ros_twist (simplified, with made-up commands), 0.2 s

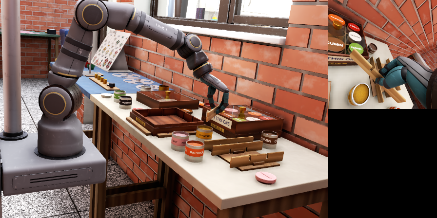R 511 -146 914, 1 0 -100, 64 -77 1, 1, tips 13 33 104, 18 46 106, 3 46 105. Base. Camera -149 -1016 1175, 46 85 -25, 89 -45 9

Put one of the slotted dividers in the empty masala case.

twist: {linear: {x: -0.025, y: 0.168, z: 0.002}, angular: {x: -0.03, y: -0.01, z: 0.74}}
gripper: {position: 0.000}
thumb: {thumb_x: 0.000, thumb_y: 0.000, thumb_z: 0.000}
index: {index_x: 0.000, index_y: 0.000, index_z: 0.000}
middle: {middle_x: 0.000, middle_y: 0.000, middle_z: 0.000}
cmd_vel: {linear: {x: 0.000, y: 0.000}, angular: {z: 0.00}}
